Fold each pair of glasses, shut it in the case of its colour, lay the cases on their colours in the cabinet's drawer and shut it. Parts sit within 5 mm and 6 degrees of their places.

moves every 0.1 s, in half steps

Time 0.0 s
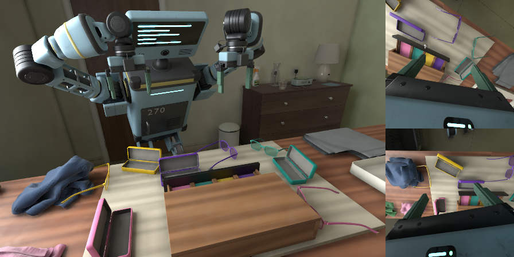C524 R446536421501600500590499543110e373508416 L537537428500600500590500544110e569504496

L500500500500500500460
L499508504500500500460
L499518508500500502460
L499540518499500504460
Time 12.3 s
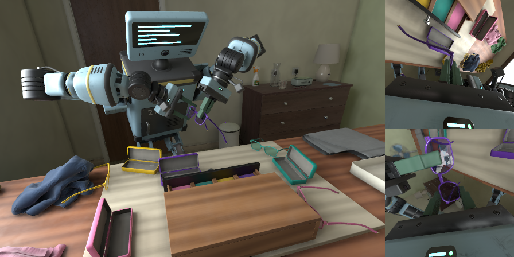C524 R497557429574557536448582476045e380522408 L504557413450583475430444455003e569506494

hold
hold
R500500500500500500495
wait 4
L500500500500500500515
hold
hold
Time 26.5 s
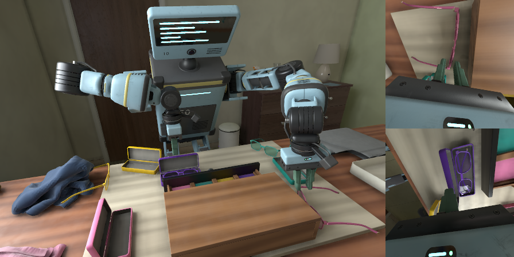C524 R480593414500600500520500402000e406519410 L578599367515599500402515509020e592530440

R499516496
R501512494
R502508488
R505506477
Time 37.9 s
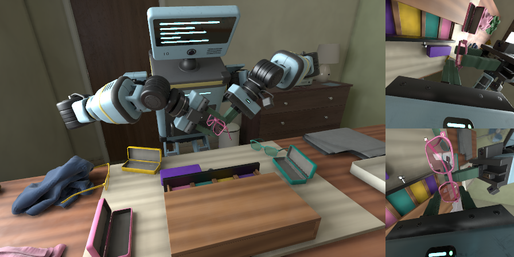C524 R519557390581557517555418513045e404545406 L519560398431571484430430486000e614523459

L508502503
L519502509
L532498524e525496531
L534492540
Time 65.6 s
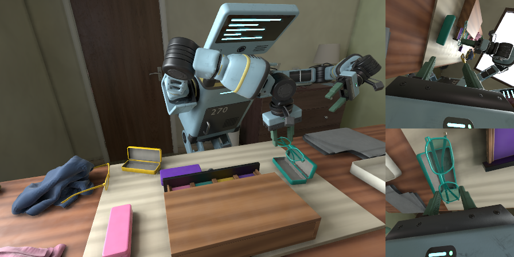C524 R578582408524596515403525492045e494508403 L633558439426558467447419477066e680544533

R501518492496506515500 L513498506
R499508496497502506500
hold
hold
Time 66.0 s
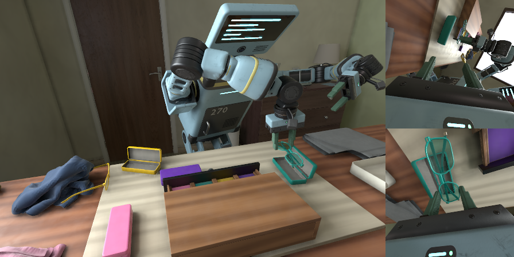C524 R578586407514598511401515495045e498508404 L636558440425557467447418477066e680544534

hold
R505510507
R512522514
R519538524500500502500
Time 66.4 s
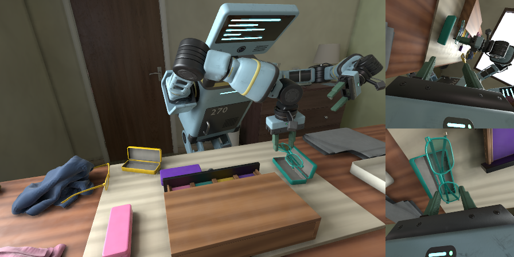C524 R580589409514598511401515495045e499509404 L636558440425558467447418477066e680544534

R524548529
R527552533
R525548531
R517538520
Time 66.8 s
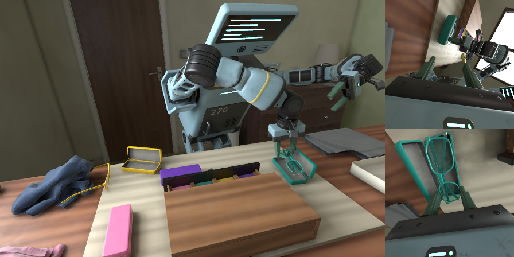C524 R585598415513599511401514495045e508513405 L636558440425558467447418477066e680544534

R510532511
R505526503
R502522502
R502518500
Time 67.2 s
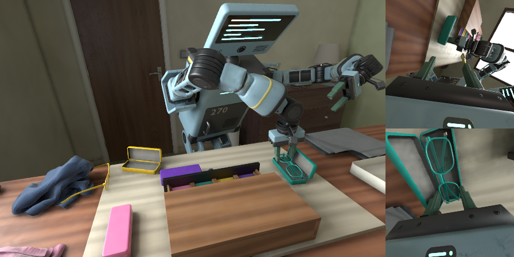C524 R586605416513598511401514496045e511516405 L636558440425558467447418477066e680544534

R502516500
hold
R500502500502500500500
hold
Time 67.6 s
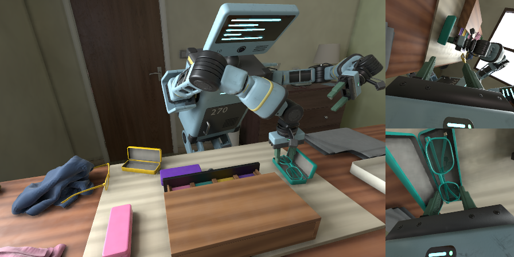C524 R587607416514598511401514496045e511517404 L636558440425558467447418477066e680544534

hold
R500500502500500500510
R500500502500500500508
hold
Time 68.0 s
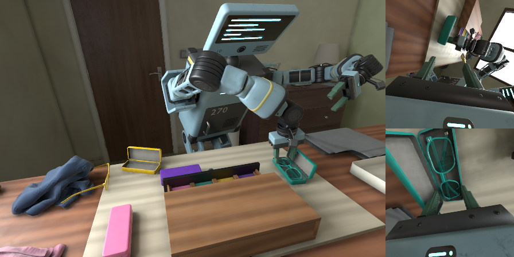C524 R587607416514598512401514496053e511518404 L636558440425558467447418477066e680544534

hold
R498498498
R498488498
R497474496498500500460
R499460492495500505460
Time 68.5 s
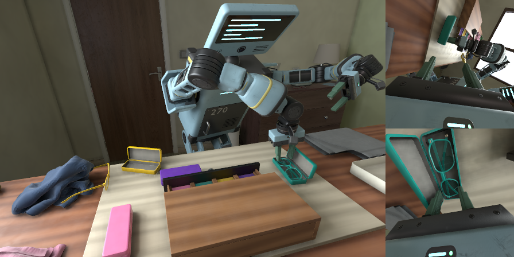C524 R586603415513599511401514495031e510516404 L636558440425558467447418477066e680544534

R503450490491500511461
R512452486486500516500
R524458485484500518500
R540470484488500514500
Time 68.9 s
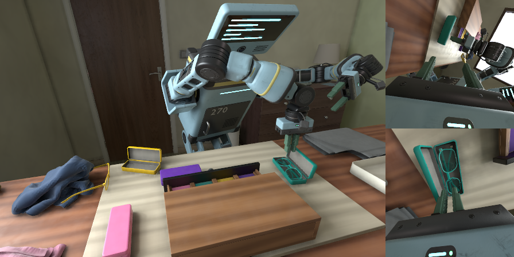C524 R589594413503600503400503495013e516510410 L636558440425558467447418477066e680544534

R553486487495500507500
R547496489498498502500
R533500491
R518500496 L500500500
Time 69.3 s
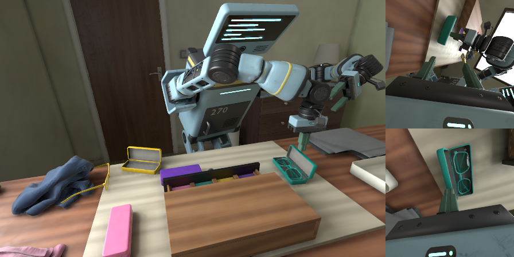C524 R599592410500600500400500494000e525514414 L636558440425558467447418477066e680544534

hold
hold
hold
R498504498
R498510498
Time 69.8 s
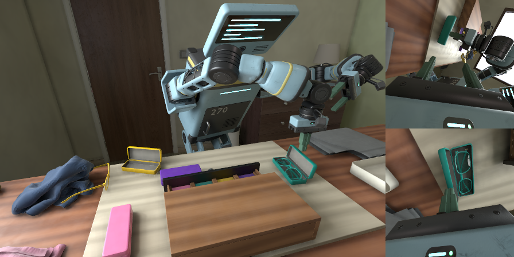C524 R599592410500600500400500494000e526514414 L636558440425558467447418477066e680544534

R500516498
R498516500
R492510499
R484508500
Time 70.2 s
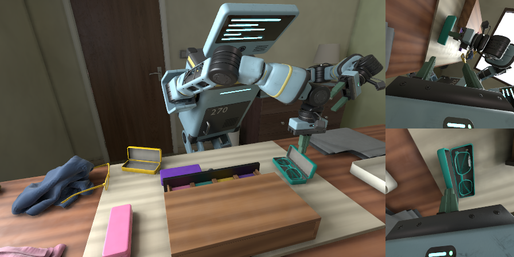C524 R599594410500600500400500494000e525515413 L636558440425558467447418477066e680544534

R474506500e483486496
R467506499
R464506499
R461508497
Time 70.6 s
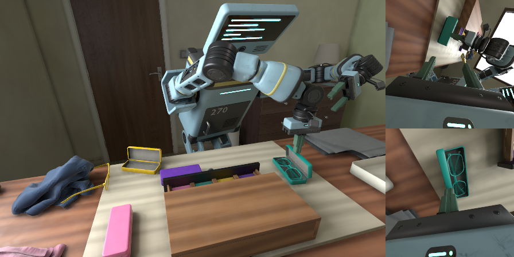C524 R593593410501600500400501494000e521511412 L636558440425557467447418477066e680545534

R464512499
R465516499
R469518498
R476514499
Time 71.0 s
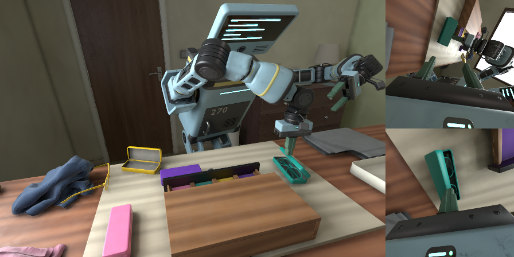C524 R586595409500600500400500494000e515510410 L636558440425558467447418477066e680545534

R488496500
R500476500
R508466501
R508468501
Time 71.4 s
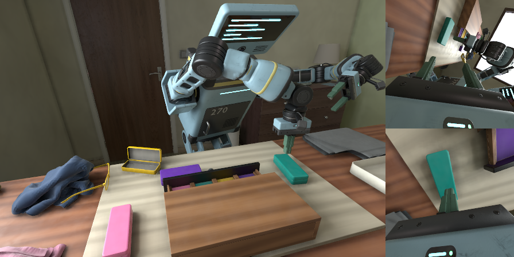C524 R585592409500600500400500494000e514508410 L636558440425558467447418477066e680545534

R506482499
R502494500
hold
hold
hold
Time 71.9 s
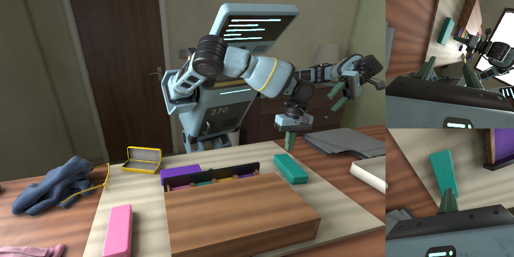C524 R585590410500600500400500494000e514507411 L636558440425558467447418477066e680545534

B500497496
B499493490
B498488483
B497483476
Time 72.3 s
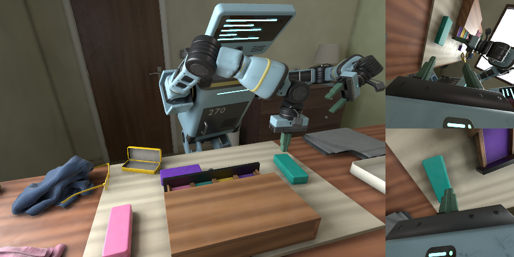C524 R578590407500600500400500498000e508507410 L630558435424557470447418479066e677545529

B496479469
B495475463
B494471457
B493468453
